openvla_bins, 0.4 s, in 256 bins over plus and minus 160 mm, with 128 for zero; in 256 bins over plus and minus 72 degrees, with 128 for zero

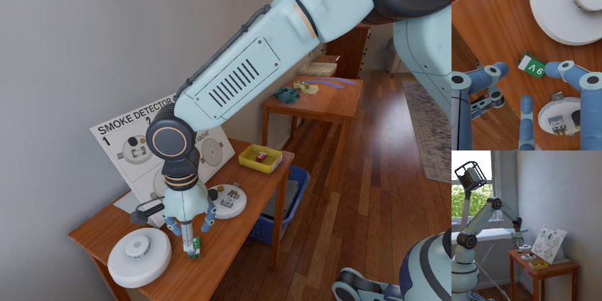R -75 183 487, 3 85 52, -12 -51 85, 51, tips 0 -33 147, 29 17 147, -29 17 147. Camera 474, -5 -86 -51

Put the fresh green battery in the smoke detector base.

128 131 129 128 128 126 91 128 128 128 128 128 128 128 128 128
